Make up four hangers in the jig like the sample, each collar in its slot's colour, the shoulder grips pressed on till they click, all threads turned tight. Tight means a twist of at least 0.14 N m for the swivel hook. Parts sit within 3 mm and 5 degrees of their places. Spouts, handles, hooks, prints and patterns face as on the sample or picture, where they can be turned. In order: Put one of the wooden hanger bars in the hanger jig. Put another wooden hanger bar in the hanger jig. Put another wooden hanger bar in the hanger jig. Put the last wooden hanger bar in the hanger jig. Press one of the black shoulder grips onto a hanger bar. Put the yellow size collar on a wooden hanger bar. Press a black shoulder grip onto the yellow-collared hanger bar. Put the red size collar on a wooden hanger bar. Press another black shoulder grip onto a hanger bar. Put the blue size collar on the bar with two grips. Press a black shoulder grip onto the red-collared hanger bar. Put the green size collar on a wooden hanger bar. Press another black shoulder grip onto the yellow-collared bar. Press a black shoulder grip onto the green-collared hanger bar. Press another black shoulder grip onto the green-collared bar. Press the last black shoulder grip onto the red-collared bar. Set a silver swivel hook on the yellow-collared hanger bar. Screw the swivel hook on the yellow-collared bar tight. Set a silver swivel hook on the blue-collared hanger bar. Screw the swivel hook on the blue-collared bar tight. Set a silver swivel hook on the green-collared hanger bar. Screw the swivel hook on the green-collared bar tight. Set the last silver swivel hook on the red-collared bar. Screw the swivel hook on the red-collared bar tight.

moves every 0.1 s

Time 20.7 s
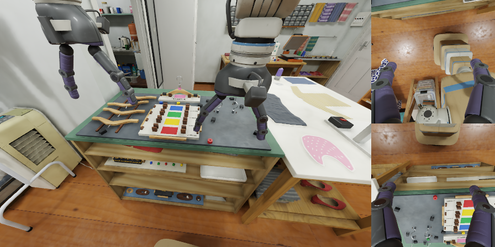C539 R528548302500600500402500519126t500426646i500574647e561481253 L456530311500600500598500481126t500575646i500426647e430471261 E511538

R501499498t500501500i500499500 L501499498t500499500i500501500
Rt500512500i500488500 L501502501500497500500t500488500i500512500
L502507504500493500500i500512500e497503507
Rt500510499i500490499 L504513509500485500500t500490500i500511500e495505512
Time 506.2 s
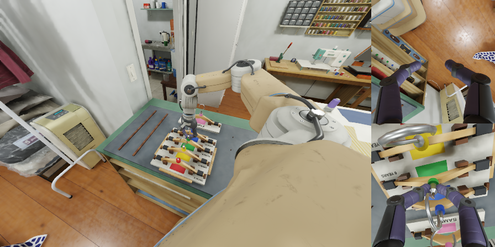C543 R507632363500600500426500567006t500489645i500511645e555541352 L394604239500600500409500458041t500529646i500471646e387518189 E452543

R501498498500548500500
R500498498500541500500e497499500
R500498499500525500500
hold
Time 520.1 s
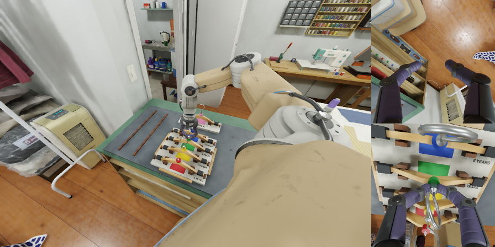C543 R507632363500600500593500464006t500489645i500512646e554537352 L394604239500600500409500458041t500529646i500471646e387518189 E452543

R501499499500554500500
R501499499500554500500
R501498498500553500500e498501501
R501498498500554500500
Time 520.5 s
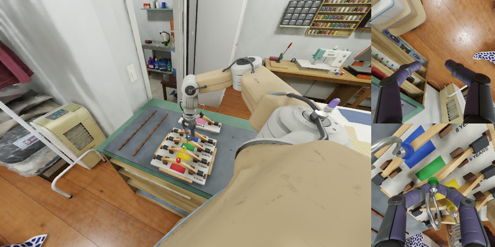C543 R507632363499600500542500409006t500489645i500512646e555539352 L394604239500600500409500458041t500529646i500471646e387518189 E452543

R501498498500553499500
R501499499500553499500
R501499498500554500500
R501498498500554500500
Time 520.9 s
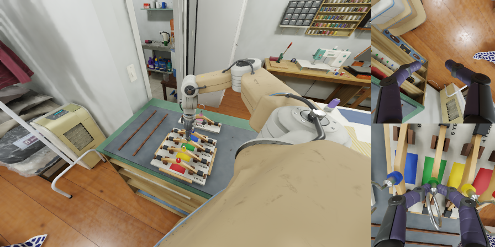C543 R508632363500600500468500405006t500490645i500512646e555541352 L394604239500600500409500458041t500529646i500471646e387518189 E452543

R501498498500553500500
R500498498500554500500e496502501
R500499498500553500500
R500498498500553500500e497497500
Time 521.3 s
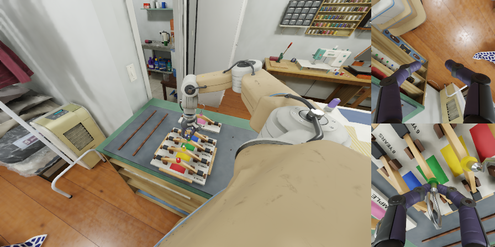C543 R508632363500600500411500454006t500490645i500512646e555541352 L394603239500600500409500458041t500529646i500471646e387518189 E452543

R501498499500552500500
R500498499500553500500
R500499498500554500500
R500498498500553500500e496497501
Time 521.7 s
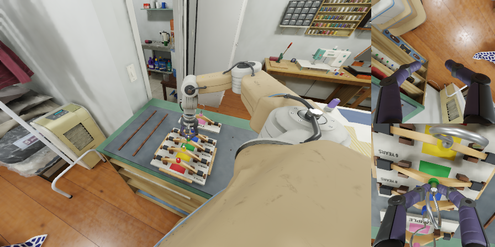C543 R508632363500600500404500528006t500490645i500512646e555543352 L394604239500600500409500458041t500529646i500471646e387518189 E452543

R500498498500553500500
R500498498500552500500
R500498498500549500500
R501498499500540500500
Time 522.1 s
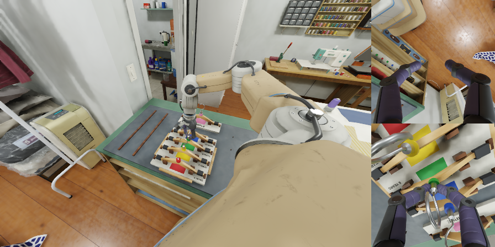C543 R508632362500600500447500585006t500490645i500512646e556542352 L394603239500600500409500458041t500529646i500471646e387518189 E452543

R500498499500525500500
hold
R500498498
hold
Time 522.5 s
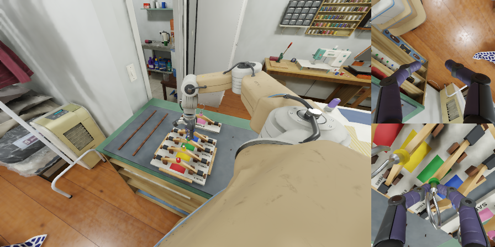C543 R508632363500600500467500594006t500490645i500512646e556543352 L394603239500600500409500458041t500529646i500471646e387518189 E452543

Rt500524486i500464478
Rt500509496i500486494
Rt500499500i500501500
Rt500497500i500503500
Rt500496500i500504500
Rt500494500i500505500
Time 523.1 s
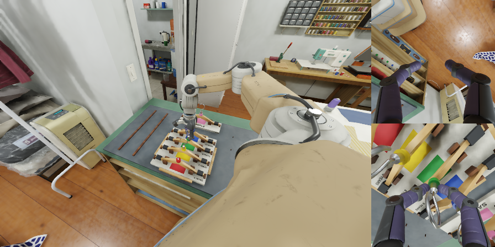C543 R508632363500600500466500594014t500485646i500516646e556543352 L394603239500600500409500458041t500529646i500471646e387518189 E452543

hold
Ri500502500
hold
R500497498
R501497498501497500500e496496501
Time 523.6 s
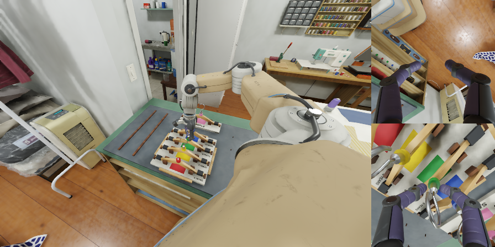C543 R507631362500600500466500594021t500481646i500519646e556543352 L394603239500600500409500458041t500529646i500471646e387518189 E452543

R501497499501483500500
R500498499500467500500
R500499498500454500500
R500498498500446500500
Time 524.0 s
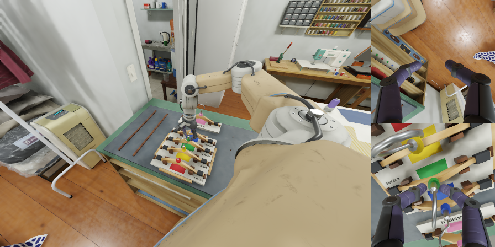C543 R508632362500600500425500566021t500481646i500519646e555542352 L394604239500600500409500458041t500529646i500471646e387518189 E452543

R501498499500444500500
R500498499500443500500e495495501
R500499498500442500500
R500498498500442500500
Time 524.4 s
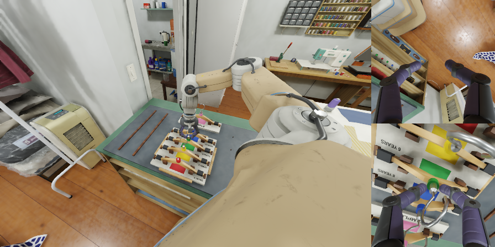C543 R507631362500600500400500490021t500481646i500519646e555539352 L394603239500600500409500458041t500529646i500471646e387518189 E452543

R501498499500442500500e496495499
R500498499500442500500
R500498499500443500500
R501499498500442500500e496495501
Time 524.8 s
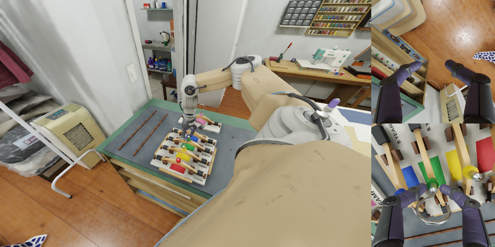C543 R508632363500600499439500421021t500481646i500519646e554538352 L394604239500600500409500458041t500529646i500471646e387518189 E452543

R500498498501442500500
R500498498501442500500
R500498498500443500500e494494500
R501499499500443500500
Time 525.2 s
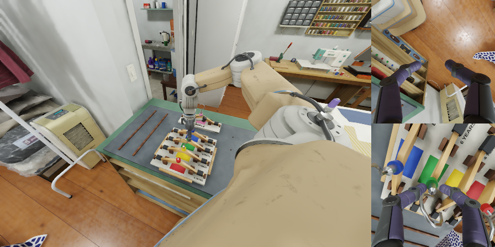C543 R508631362500600500516500401021t500481646i500519646e553535352 L394603239500600500409500458041t500529646i500471646e387518189 E452543

R500498499500442500500
R500498499500442500500
R500498499500443500500
R501499498500443500500
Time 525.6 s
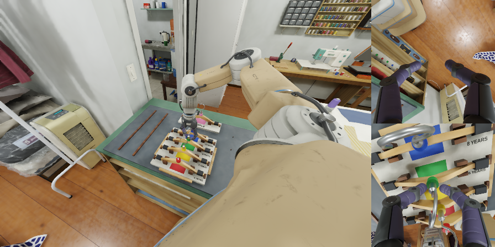C543 R508631363500600500584500445021t500481646i500519646e553534352 L394603239500600500409500458041t500529646i500471646e387518189 E452543

R501498498500444501500
R501498498500443501500e499501500
R500498499500448500500
R500499499501456500500
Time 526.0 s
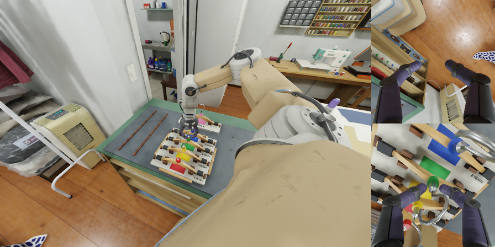C543 R507632363500600500598500518021t500481646i500519646e553534352 L394604239500600500409500458041t500529646i500471646e386518189 E452543

R500499499501474500500
R501498498500490500500
hold
hold
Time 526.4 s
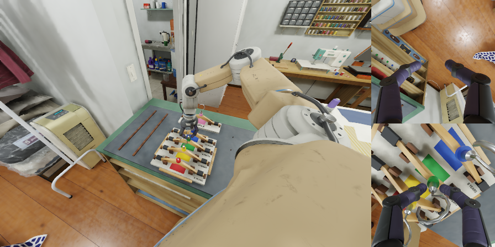C543 R508632362500600500594500534021t500481646i500519646e553533352 L394604239500600500409500458041t500529646i500471646e387518189 E452543

R500498499500499500500t500504500i500496500
R499498500500498500500
R499498499500498500500t500504500i500496500
Rt500504500i500496500
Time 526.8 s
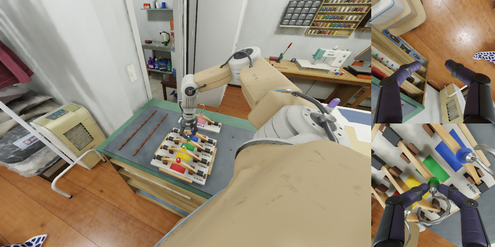C543 R507632363500600500593500536013t500485646i500515646e552533352 L394604239500600500409500458041t500529646i500471646e387518189 E452543

R500499498t500504500i500496500
Rt500502500i500496500
R501500499t500511495i500483492
R501499499501503500500t500523487i500466479
R501499499501517500500t500531480i500456467
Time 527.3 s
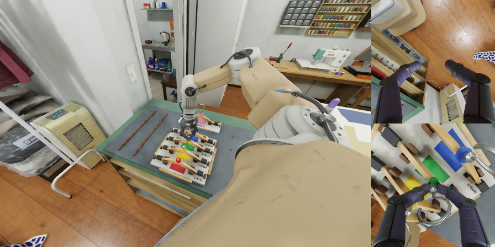C543 R507632363500600500595500532006t500489645i500512645e552533352 L394604239500600500409500458041t500529646i500471646e387518189 E452543

R500498498500533500500i500458468
R500498499500547500500t500530481i500457469
R500498499500554500500
R501498499500557500500
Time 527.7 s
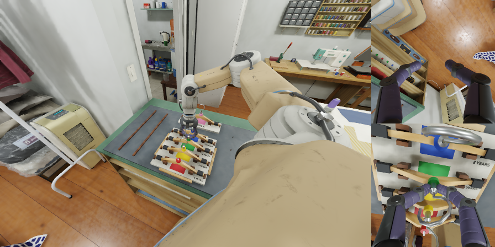C543 R507632363500600500594500465006t500489645i500512645e553535352 L394604239500600500409500458041t500529646i500471646e387518189 E452543

R501498498500557500500
R501498498500557500500
R500498499501558500500
R500499499500558500500
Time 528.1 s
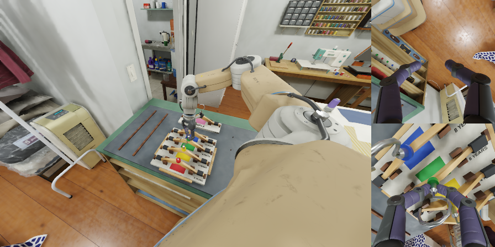C543 R507632363500600500539500408006t500489645i500512645e554538352 L394604239500600500409500458041t500529646i500471646e387518189 E452543

R500499499500557500500e497503501
R501498498500558500500
R501498498500558500500
R501498498500558500500
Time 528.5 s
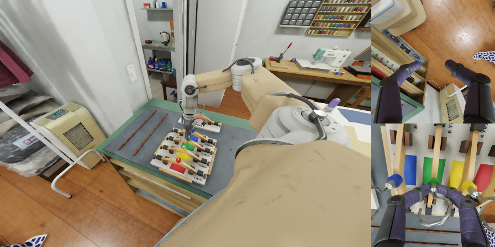C543 R508632363500600500459500409006t500489645i500512645e555540352 L394604239500600500409500458041t500529646i500471646e387518189 E452543

R501498499500558500500
R500498499500557500500
R500498498500558500500e498502500
R500498498500558500500
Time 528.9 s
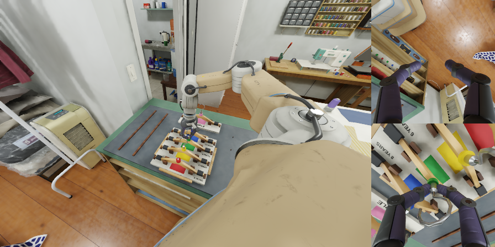C543 R508632363500600500405500468006t500489645i500512645e555542352 L394604239500600500409500458041t500529646i500471646e387518189 E452543

R500498498500557500500e496498501
R501499498500557500500
R500498498500558500500
R500498498500558500500e497498500
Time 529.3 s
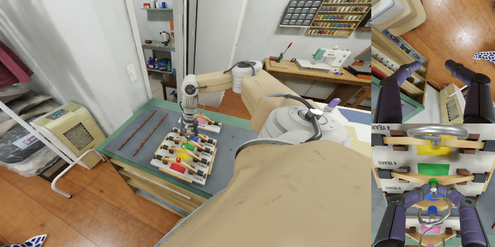C543 R508632363500600500412500547006t500489645i500512645e556542352 L394603239500600500409500458041t500529646i500471646e387518189 E452543

R500498498500557500500
R500498498500551500500
R501499498500544500500e496501501
R501498499500527500500
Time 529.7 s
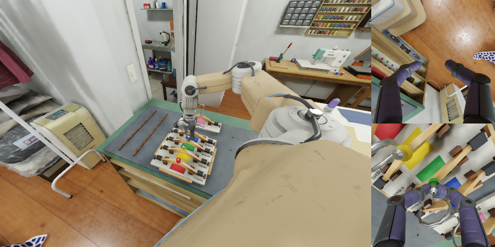C543 R508633363500600500461500592006t500489645i500512645e556542352 L394604239500600500409500458041t500529646i500471646e387518189 E452543

hold
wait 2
Rt500516492i500475487
R500497498t500501500i500499500
Rt500498500i500502500
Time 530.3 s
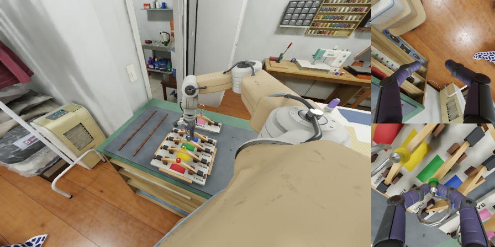C543 R508632363500600500465500594009t500488645i500513646e556542352 L394604239500600500409500458041t500529646i500471646e386518189 E452543

Rt500496500i500503500
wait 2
Rt500499500i500502500
Rt500498500i500502500
R500498499t500497501i500502501
Ri500502501
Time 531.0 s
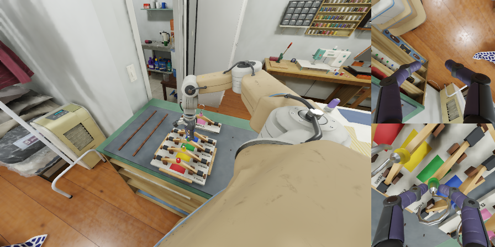C543 R507632363500600500465500594018t500483645i500517646e556542352 L394604239500600500409500458041t500529646i500471646e387518189 E452543

R500497498500491500500
R500498498500475500500i500501500
R501498498500459500500
R501498499500449500500
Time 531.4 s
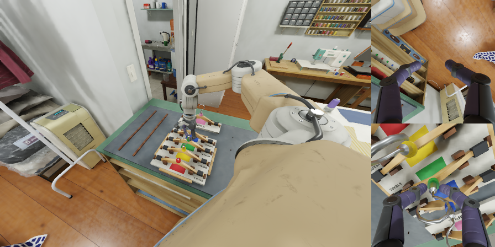C543 R507632363500600500437500577020t500481646i500518647e555541352 L394604239500600500409500458041t500529646i500471646e387518189 E452543

R500498499501445500500
R500499498501442500500e495493501
R500498498500443500500
R501498499500442499500
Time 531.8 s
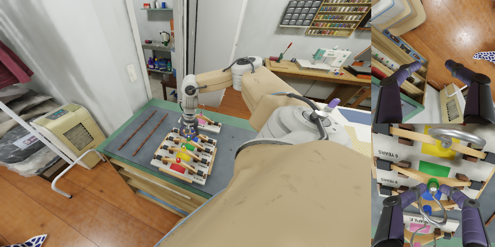C543 R507631363500600500400500509020t500481646i500518647e555539352 L394604239500600500409500458041t500529646i500471646e387518189 E452543

R500498499500442500500
R501499498500443500500
R501498498500442500500
R500498499501443500500e494493500
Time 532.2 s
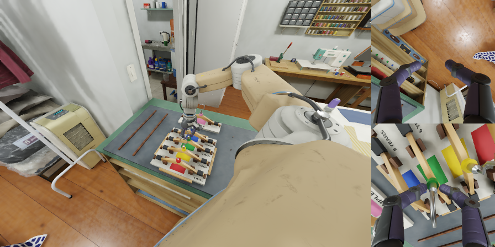C543 R508631363500600500425500433020t500481646i500518647e554538352 L394604239500600500409500458041t500529646i500471646e387518189 E452543

R500498499501442500500
R500498498500442500500
R501499498500442500500
R500498499500442500500
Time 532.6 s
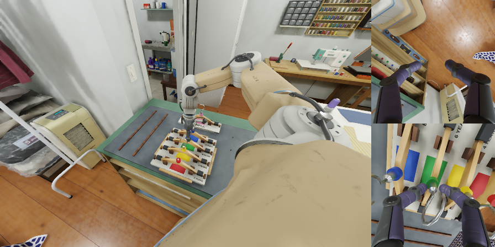C543 R507632363500600500499500400020t500481646i500518647e554536352 L394604239500600500409500458041t500529646i500471646e387518189 E452543

R500498498500443500500e494493500
R500498498500443500500
R501498499501443500500e497500500
R500498499501442500500
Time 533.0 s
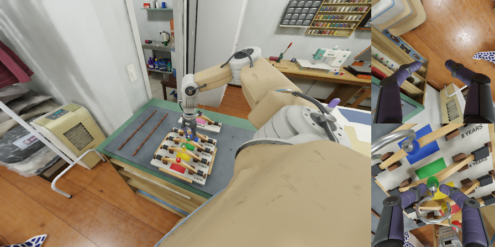C543 R507631363500600500572500430020t500481646i500518647e553533352 L394603239500600500409500458041t500529646i500471646e387518189 E452543

R501499499500442500500
R500499499500443500500e499501501
R500498498500447500500
R501498498500451500500
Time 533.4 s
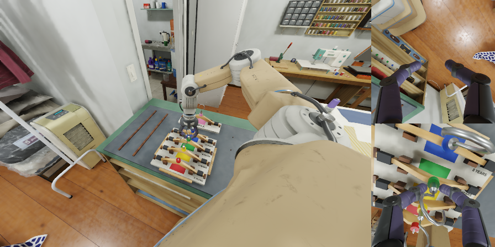C543 R507632363500600500600500504020t500481646i500518647e553534352 L394604239500600500409500458041t500529646i500471646e387518189 E452543

R501498498500464500500
R500499499500482500500
R500499499
hold
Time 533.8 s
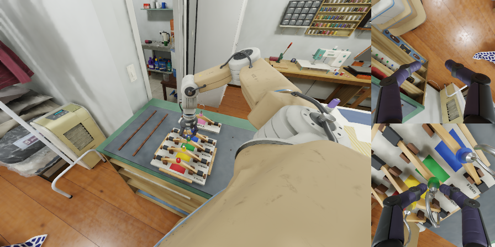C543 R507632363500600500594500535020t500481646i500518647e552533352 L394604239500600500409500458041t500529646i500471646e387518189 E452543

R501498498
Rt500505500i500495500
R501498498501499501500
R500498498501498501500t500505500i500495500
Rt500505500i500495500
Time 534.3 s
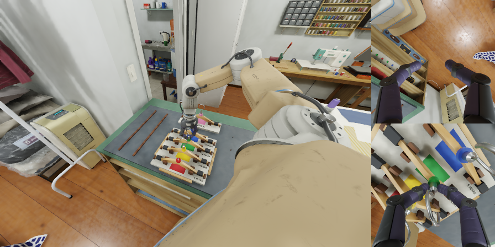C543 R507632362499600500593500537011t500486646i500514647e553533352 L394604239500600500409500458041t500529646i500471646e387518189 E452543

R500499499t500501500i500497500
R501500499t500512494i500481491
R501500499500508500500t500524486i500465478
R500499499500522500500t500532479i500455466
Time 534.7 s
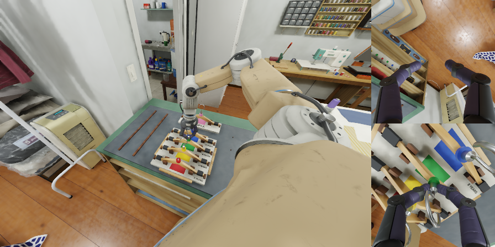C543 R507632363499600500595500530006t500489645i500512646e553534352 L394604239500600500409500458041t500529646i500471646e387518189 E452543

R500498499500536500500i500457467
R501498498500545500500i500456467
R501498498500550500500t500530481
R500498498500550500500
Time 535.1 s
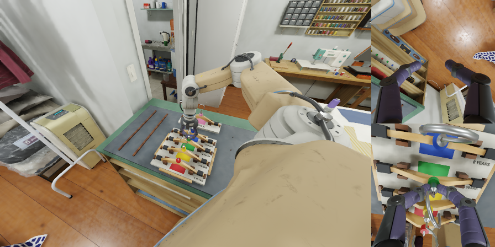C543 R508632363500600500594500467006t500489645i500512646e554536352 L394604239500600500409500458041t500529646i500471646e387518189 E452543

R500499499500550500500e498503501
R501499499500551500500
R501498499500547500500
R501498498500543500500
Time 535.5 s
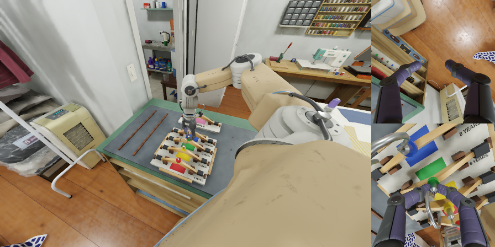C543 R508632363500600500552500414006t500489645i500512646e554537352 L394603239500600500409500458041t500529646i500471646e387518189 E452543

R501498498500532501500
R501499499500515500500
R501499499500504500500
hold
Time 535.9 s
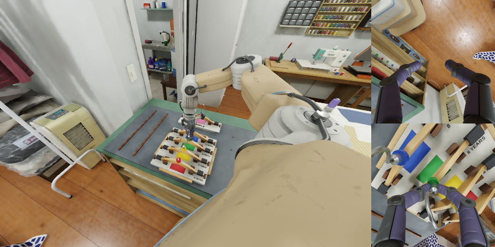C543 R508632363500600500533500406006t500489645i500512646e554538352 L394604239500600500409500458041t500529646i500471646e387518189 E452543

R501498498
hold
Rt500516492i500475487
Rt500501500i500499500
Rt500498500i500502500
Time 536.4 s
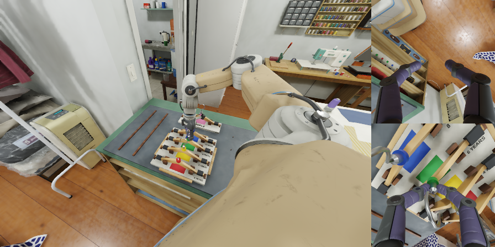C543 R508632363500600500533500406009t500487646i500513646e555538352 L394604239500600500409500458041t500529646i500471646e387518189 E452543

Rt500497500i500504500
Rt500495500i500506500
Rt500494500
hold
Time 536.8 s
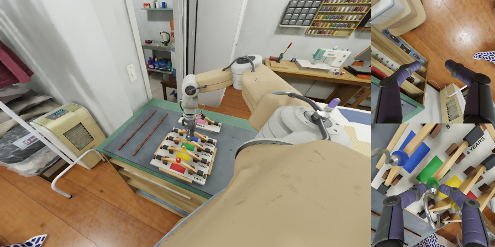C543 R508632363500600500533500406021t500481646i500518646e555538352 L394603239500600500409500458041t500529646i500471646e387518189 E452543

Rt500498500
R500497499
hold
R500496498500497500500
R500495498500492500500
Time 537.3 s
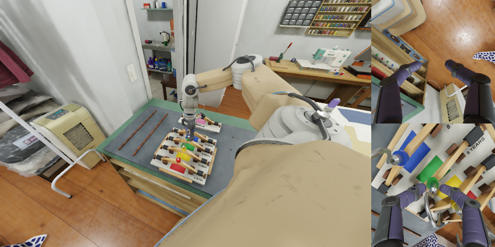C543 R508631363500600500534500406022t500480646i500519646e555538352 L394604239500600500409500458041t500529646i500471646e387518189 E452543

R500492498500484500500
R501489498501475500500e499491500
R501485498501473500500e497489499
R500480499500478500500
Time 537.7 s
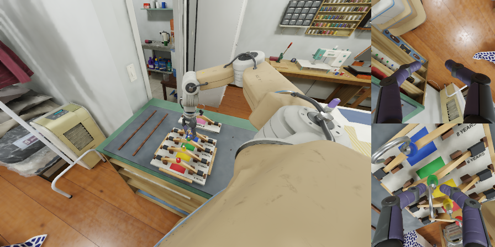C543 R508627363500600501560501420022t500480646i500519646e555535352 L394603239500600500409500458041t500529646i500471646e387518189 E452543

R500476498500486500500
R501473498
R501474498e499484498
R500480499e497486499
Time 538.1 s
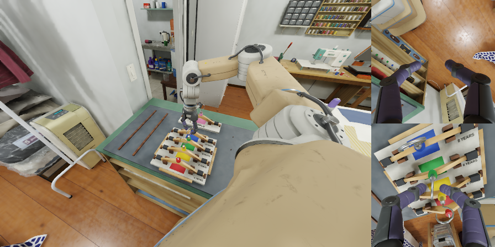C543 R508617363499600501570501428022t500480646i500519646e557529351 L394603239500600500409500458041t500529646i500471646e387518189 E452543

R500489498e495490499
R500495498e496496500
hold
hold
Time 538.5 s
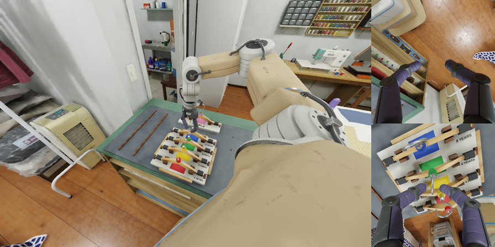C543 R508615363500600500570501428022t500480646i500519646e557527351 L394604239500600500409500458041t500529646i500471646e387518189 E452543

hold
hold
R500498499t500504500i500495500
R500498499499502499500
R500498499499513499500t500504500
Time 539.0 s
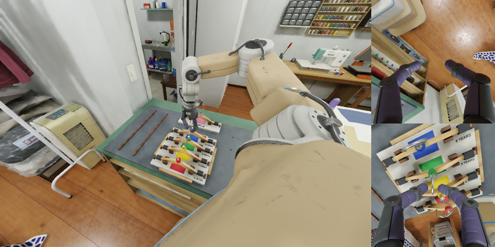C543 R508615363500600499568499426015t500483646i500515646e556527351 L394604239500600500409500458041t500529646i500471646e387518189 E452543

R500499499500527500500t500506498i500490496e494498500
R500499499500538500500t500499500i500499500
R500498498500544500500t500499501i500502501
R501499498500546500500e497500500
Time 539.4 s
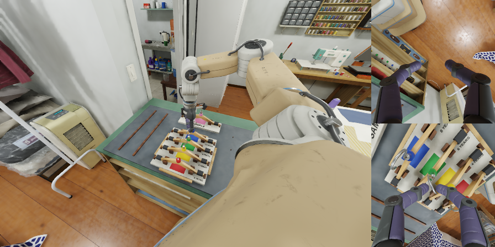C543 R507615363500600499519499402012t500484646i500513646e556527351 L394604239500600500409500458041t500529646i500471646e387518189 E452543

R500499498501546500500
R500498499501546500500
R500498499500547500500e495498500
R500499498500546500500t500501500
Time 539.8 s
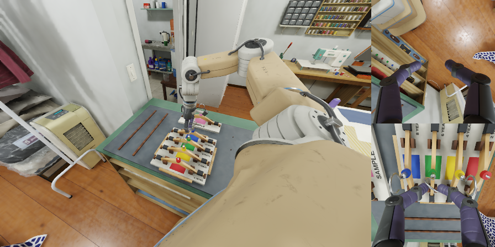C543 R507615363500600500455500411015t500484646i500515647e556527351 L394603239500600500409500458041t500529646i500471646e387518189 E452543

R500499498500544500500
R501499498500535500500
R501499499500526500500t500502499
R501499499500522500500i500498500
